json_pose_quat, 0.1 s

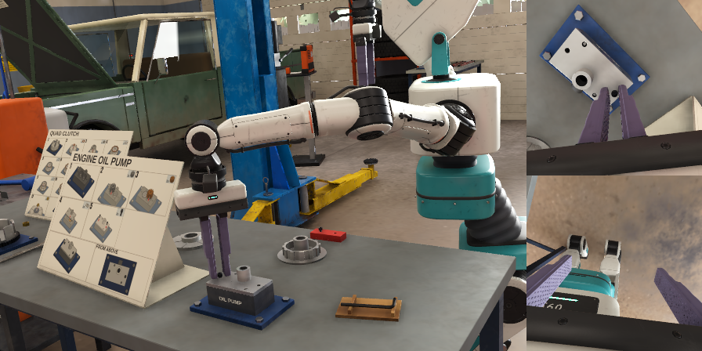R 279 -121 342, 0 0 -100, 0 -100 0, 128. L 465 618 70, 0 0 -100, 81 59 0, 15. Base. Camera 21 1529 493, 34 -91 -24, -94 -32 -10
{"right": {"position": [0.279, -0.121, 0.342], "rotation": [0.000, 1.000, 0.000, 0.000], "gripper": 0.128}, "left": {"position": [0.465, 0.618, 0.070], "rotation": [0.001, -0.454, -0.891, -0.001], "gripper": 0.015}, "base": [0.000, 0.000, 0.000]}

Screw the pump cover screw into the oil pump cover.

{"right": {"position": [0.279, -0.121, 0.341]}, "left": {"position": [0.465, 0.618, 0.071], "rotation": [0.001, -0.216, -0.976, 0.000]}}
